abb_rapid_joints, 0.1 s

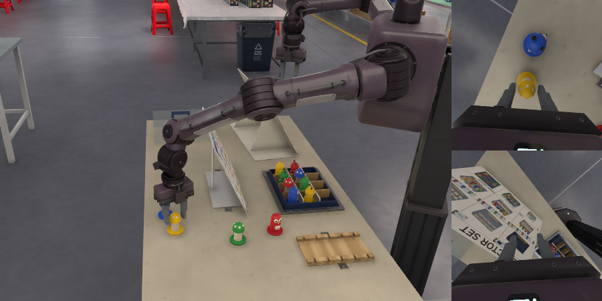R joints 135 67 -136 105 -83 15 40, 441 -383 312, 0 0 -100, -99 12 0, 43. L joints 80 26 -125 43 -54 21 -99, 599 326 53, 0 -1 -100, -58 -81 1, 46. Torso joints 843. Base. Camera 83 1282 840, 31 -83 -46, -93 -36 3
T_ROB_R: MoveAbsJ [135.0,66.8,-135.6,105.5,-82.7,14.7,39.9], vmax, fine, tool0;
T_ROB_R: g_MoveTo 42.6;
T_ROB_L: MoveAbsJ [79.8,25.8,-125.0,42.9,-54.2,20.9,-98.7], vmax, fine, tool0;
T_ROB_L: g_MoveTo 46.3;
Set_torso [842.7];
Set_base [0.0,0.0,0.0];

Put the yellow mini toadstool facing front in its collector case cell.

T_ROB_L: MoveAbsJ [79.0,25.3,-125.1,41.9,-53.7,21.0,-98.8], vmax, fine, tool0;
T_ROB_L: g_MoveTo 28.9;
Set_base [0.0,-0.1,0.0];
